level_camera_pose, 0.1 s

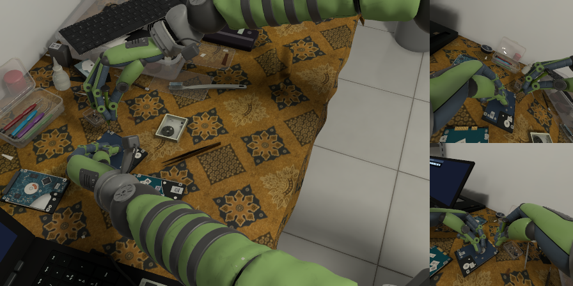R -187 651 597, -34 86 -39, -93 -37 0, 0, tips 16 38 146, 23 48 144, 7 53 144. L -191 695 544, 9 57 82, 100 -4 -8, 0, tips 15 -32 146, 20 -51 144, 0 -32 81. Camera 1453, 0 78 63, 100 0 0
R453663399466586461407463500000t500500500i500500500m500500500 L452674386509557582600496492000t500500500i500500500m500500500

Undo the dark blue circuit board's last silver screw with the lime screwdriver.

R453662399462585464408463509000t501518497i499494497m499484491 L452674386509557581600496492000t497501500i500501499m499499500
